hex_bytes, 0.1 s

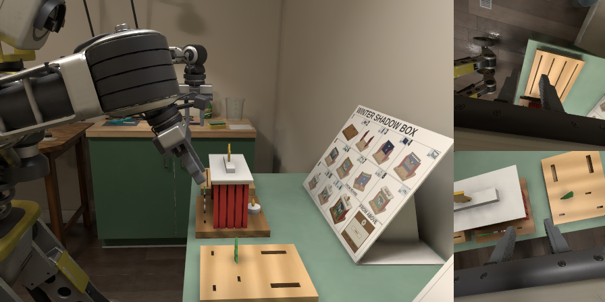R -54 250 669, 49 87 5, 8 1 -100, 48. L -98 220 1057, 0 100 0, 100 0 8, 34. Base. Camera 409, 1 29 96, 100 -2 0

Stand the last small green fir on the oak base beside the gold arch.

89B8EF81F800800800914800800800800800800B0A800800800
